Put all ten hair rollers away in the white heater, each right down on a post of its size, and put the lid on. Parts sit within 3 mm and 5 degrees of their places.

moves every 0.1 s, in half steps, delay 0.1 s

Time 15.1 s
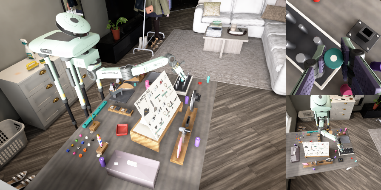C538 R576721586552584516529500404023e461675542

R515550504
R507544503
R503548500
R502552499
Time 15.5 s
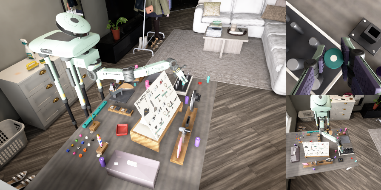C538 R579732587552584515529500404023e463681544

R500554503
R498550501
R498544501
R501526502
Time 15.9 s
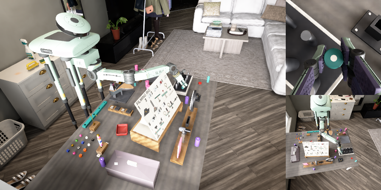C538 R579742586552584515529499404023e464686543

R501510502
hold
hold
R500504500501498502510
R500504500501498502508
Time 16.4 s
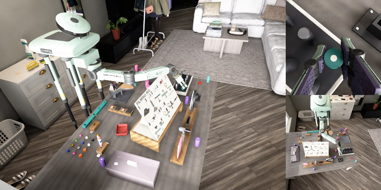C538 R579744586552584515529499404023e464687543

hold
hold
R500484500
R500460500
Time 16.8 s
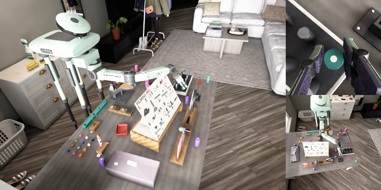C538 R579745587551584516530500405031e464688543

R494432499
R484416494
R459428487
R427462476
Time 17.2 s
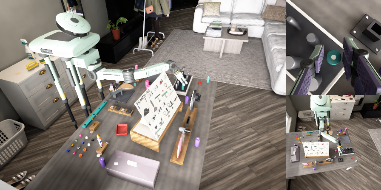C538 R578733586552584516530500405031e463682542

R401490467
R393498465
R388498466
R392496468501500502500
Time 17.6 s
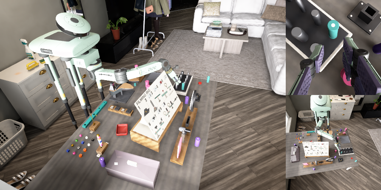C538 R560727580552584515530499404031e449674527

R393498463
R394498460
R396498453501502502500e408502445
R402498447501504502500e406520446
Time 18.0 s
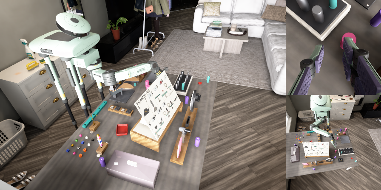C538 R537726573552584515529499404031e430668514

R408498435501508502529e402516454
R414496426501512504500e399504464
R419496423501514504500
R422496420501512502500
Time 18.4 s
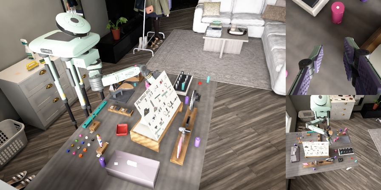C538 R518725560553584512523500403037e409670504

R424496416501512502500
R424496416501514502500
R424496416500514503500
R425496414500514503500
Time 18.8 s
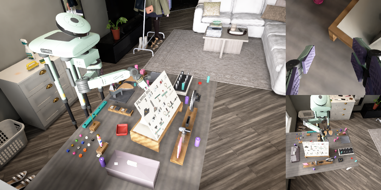C538 R501724543553584508514500401060e386671501

R428496414501514502500
R428496411501514502500
R432496411500514503500
R436496408500514503500
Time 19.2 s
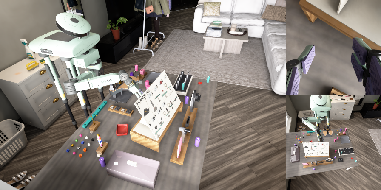C538 R486723525553585503504501400060e365674503

R436496408501514502500
R437496407500514500500
R440496403498516501500
R444496403500514503500
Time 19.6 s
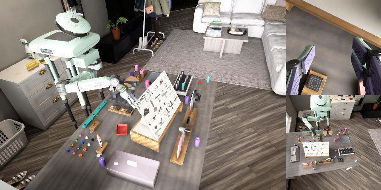C538 R472722506553585498494501400060e349678507

R444496400500514503500
R447496400500514500500
R450494401498514501500
R452494397500516503500
